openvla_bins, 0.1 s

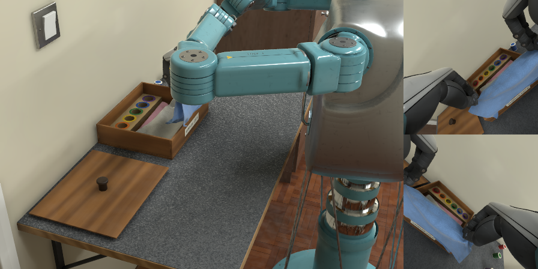R 5 -219 1560, 0 85 53, -93 -20 32, 0, tips 15 40 124, 22 47 124, 4 47 126. L -60 -133 1421, -1 85 53, 93 21 -31, 0, tips 13 -40 125, 21 -48 125, 4 -49 126. Base. Camera 845, 1 -85 -53

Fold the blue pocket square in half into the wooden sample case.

128 128 128 128 128 128 0 128 128 128 128 128 128 128 128 128 128 128 128 128 128 128 0 128 128 128 128 128 128 128 128 128 128 128 128
